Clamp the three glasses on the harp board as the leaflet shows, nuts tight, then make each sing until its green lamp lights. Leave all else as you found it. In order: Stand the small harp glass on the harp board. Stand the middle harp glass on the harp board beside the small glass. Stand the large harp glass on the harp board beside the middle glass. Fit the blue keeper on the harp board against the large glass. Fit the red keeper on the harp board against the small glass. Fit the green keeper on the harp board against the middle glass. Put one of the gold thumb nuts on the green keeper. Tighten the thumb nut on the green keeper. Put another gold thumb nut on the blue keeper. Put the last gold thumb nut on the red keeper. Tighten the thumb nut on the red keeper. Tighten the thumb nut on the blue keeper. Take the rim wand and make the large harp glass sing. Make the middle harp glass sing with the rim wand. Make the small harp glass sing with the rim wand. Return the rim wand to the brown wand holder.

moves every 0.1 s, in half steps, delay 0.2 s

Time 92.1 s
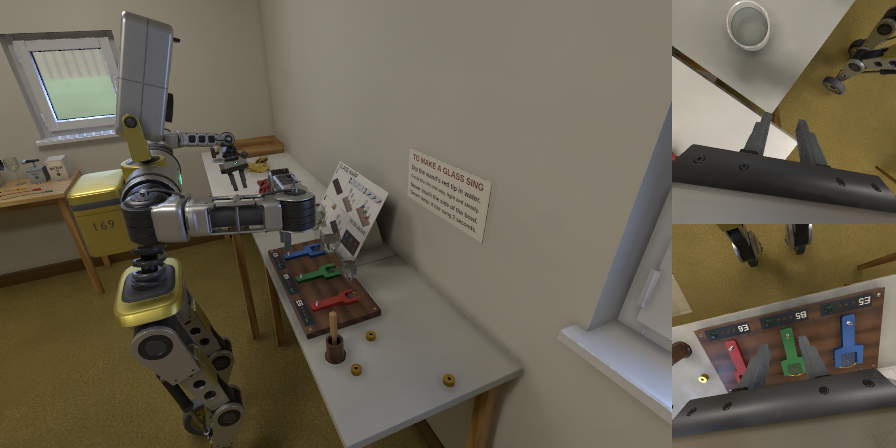C527 R450642494497600499462500593041e470581425 L386642620517597483430499428035e321575585

B471500500
B488500499
L504502501500500500500 B499500494
B502500483
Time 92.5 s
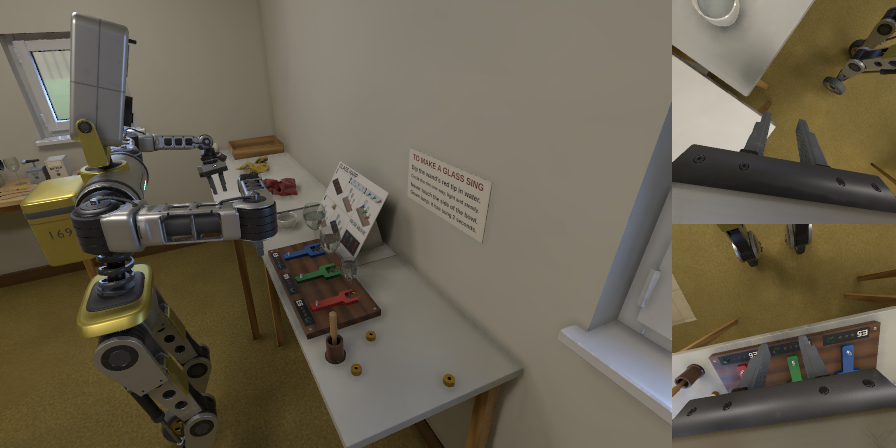C527 R432642487497600499462500593041e453581418 L367642613518597483430500428035e303575578

B501500468
R499498496 L502498499 B500500455
B500500444
L504500499 B499500435
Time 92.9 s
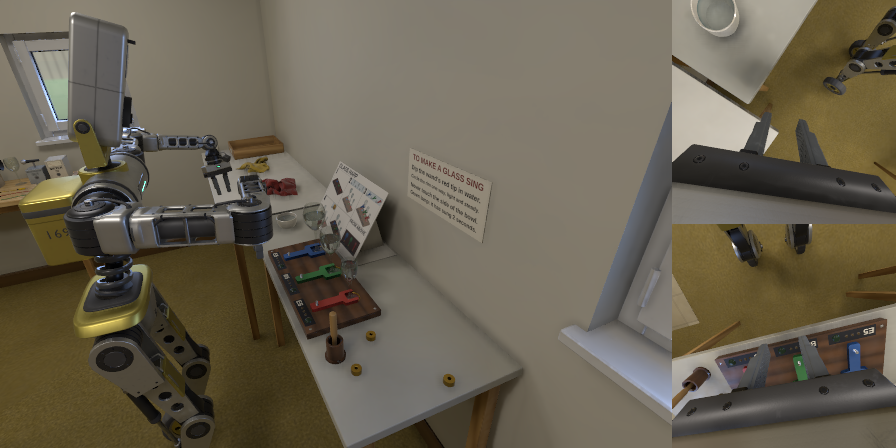C527 R434642483497600499467500594041e451581413 L375642611517597482427500432035e309575579

B499500429
B500500425
R499500498500502500500 B500500424
B500500426
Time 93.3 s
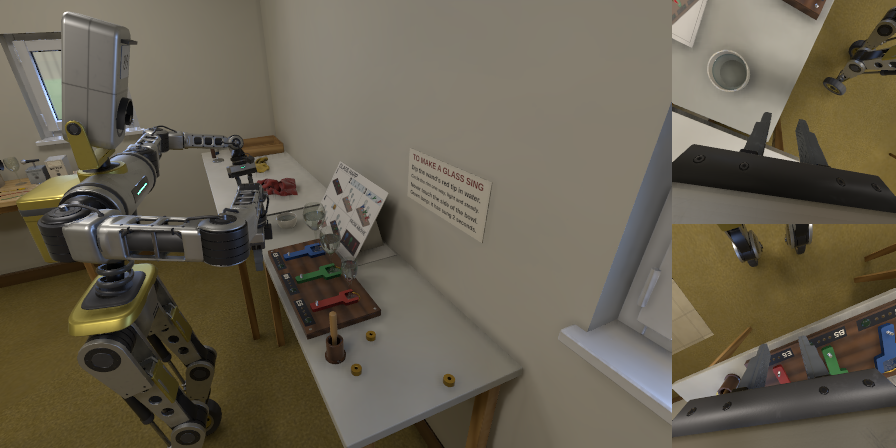C527 R437642466497600500485500599041e441581394 L404642603513597479416500446035e333575584

R500500500500500500500 L500500500 B500500430
B500500437
B500500447
B500500459
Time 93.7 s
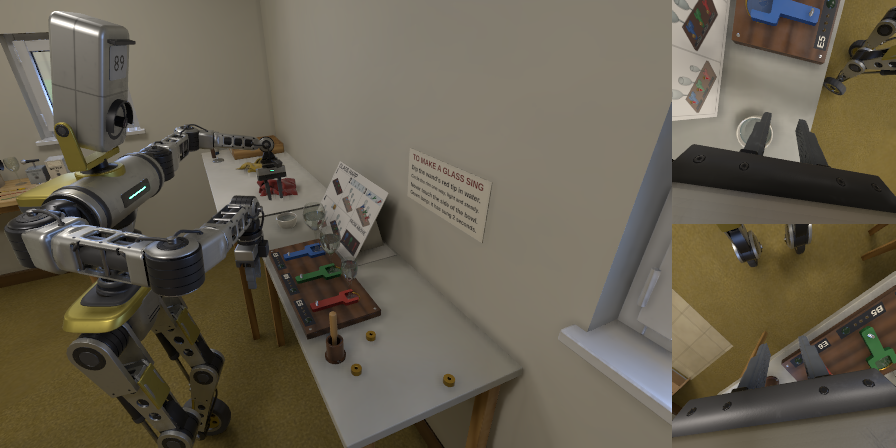C527 R438642446497600501508500600041e425581375 L435642587508597477406500466035e362575584

L498500501 B500500472
R499500503 L499500503 B500500485
L497500503 B504500496
R501500502 B515500501
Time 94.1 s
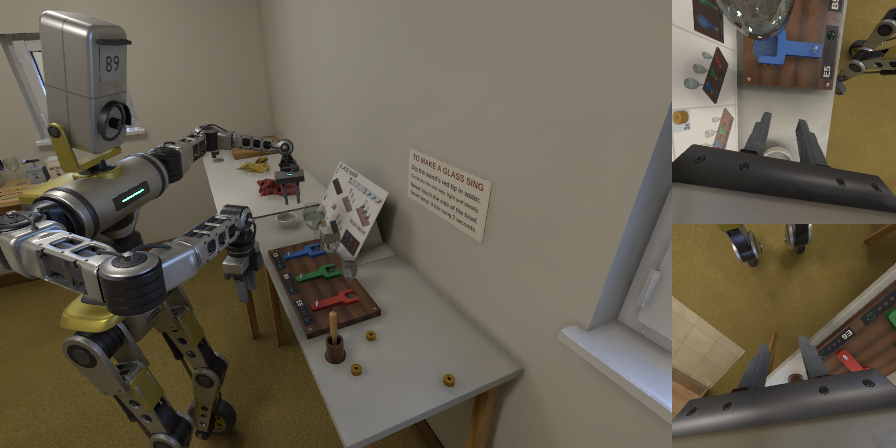C527 R436642434497600501520500598041e414581365 L452642574505597476402500479035e378575581

B531500501
B545500500
B554500500
B559500500
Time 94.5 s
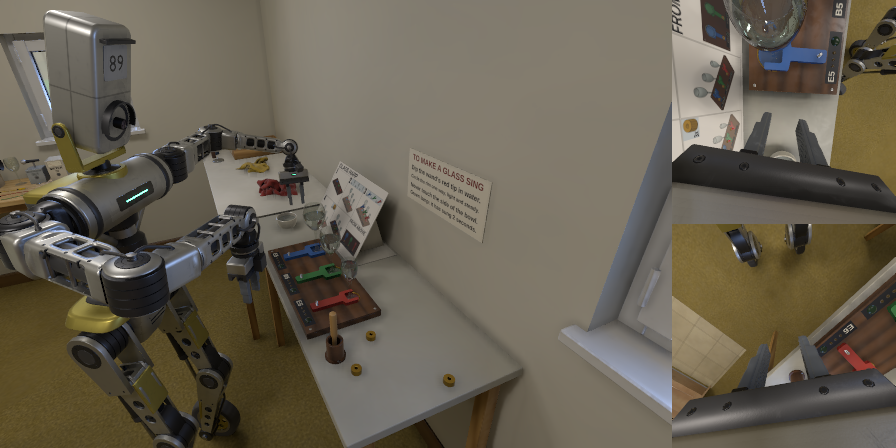C527 R441642433497600501521500598041e420581364 L457642573506597476402500479035e384575580

B558500500
B553500500
B544500500
B532500500
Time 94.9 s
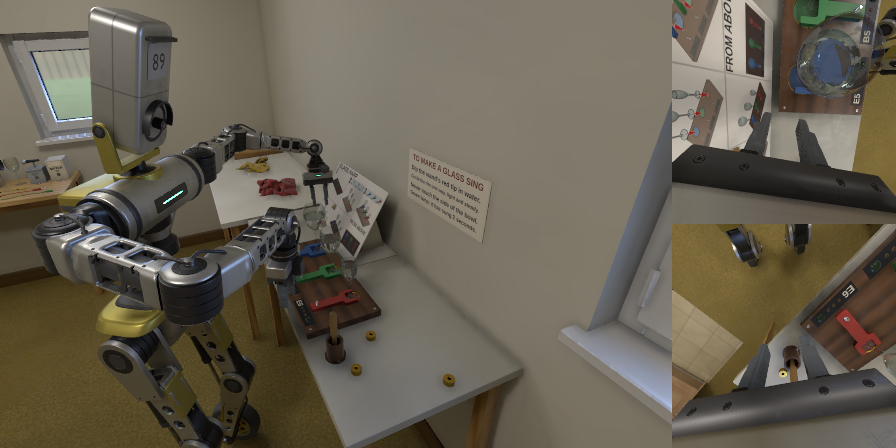C527 R465642427497600501521500598041e443581359 L482642568505597476402500479035e408575575

B516500500
B504500505
B498500518
L497500503 B498500536
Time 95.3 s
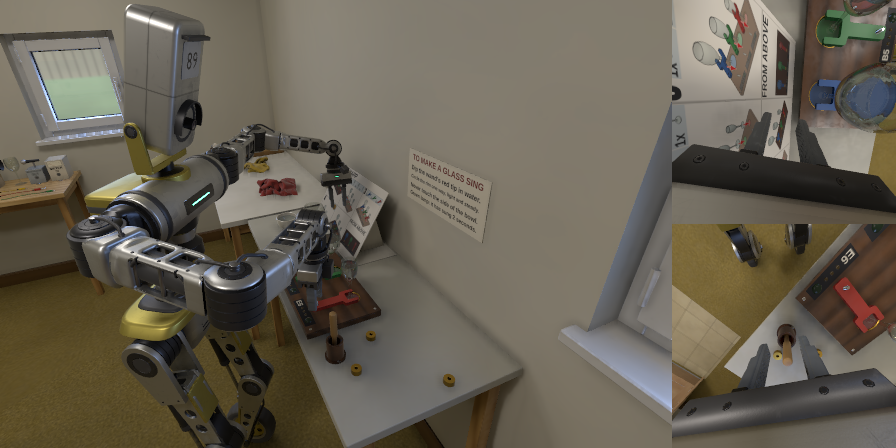C527 R480643424496600501521500598041e458581356 L496642564505597476402500479035e422575571

R501500502 B500500551
R501500504500498500500 L499500503 B501500561
B501500566
L498500501 B500500566
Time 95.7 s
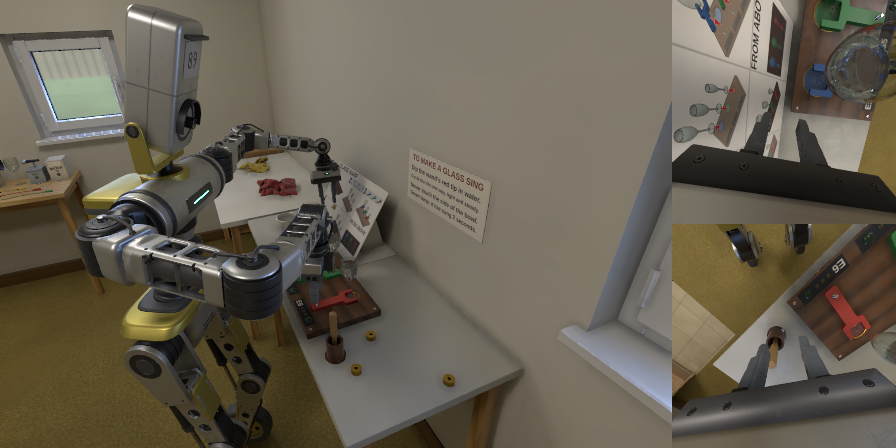C527 R480642433497600501512500599041e465581363 L484642574507597476405500470035e410575574

B500500560
B500500548
B501500532
L503498497 B500500514
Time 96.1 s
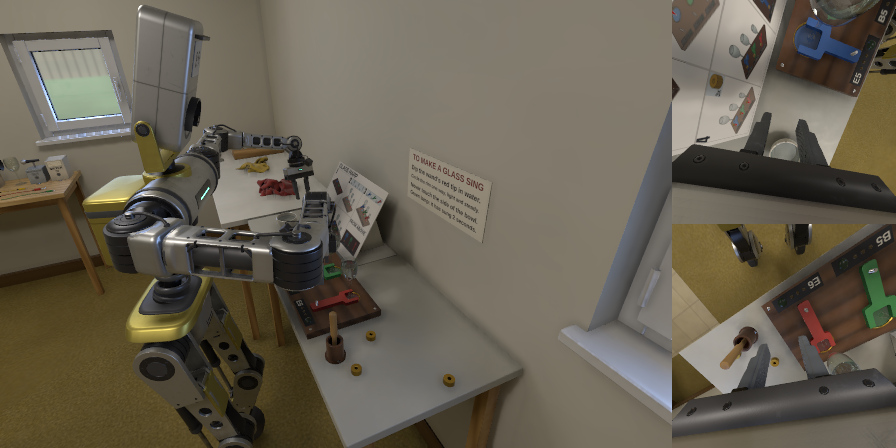C527 R481642451496600500492500600041e480581379 L457642590512597478412500452035e385575575

R501500497
L504500499
R499500498
hold
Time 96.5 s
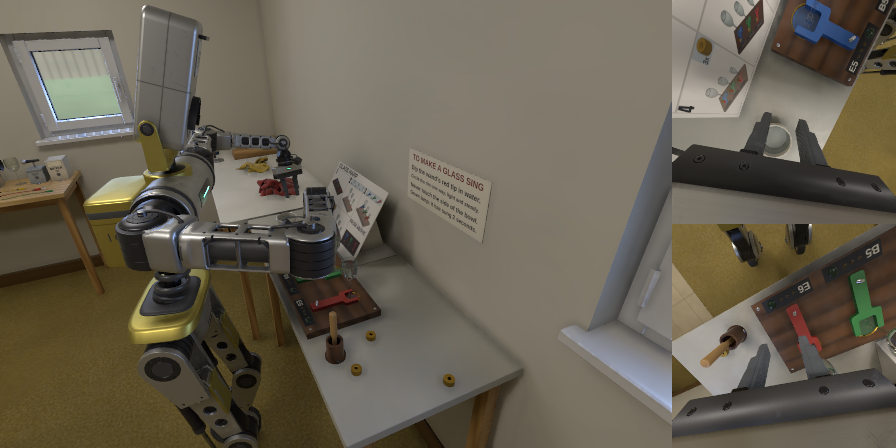C527 R481642456496600500486500599041e484581384 L449642593513597479415500447035e377575575

hold
hold
R510502492499500498500
R525508480501502496500
R548514463500502489500
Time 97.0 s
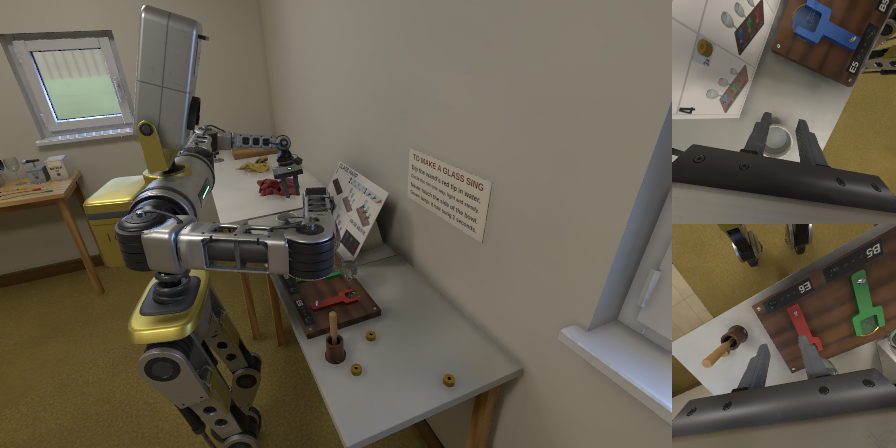C527 R481642456497600500486500599041e483581384 L449642593513597479415500447035e378575575

R570520447501502485500
R592526431501504480500
R605530420501506478500
R612530415500506477500e482504443
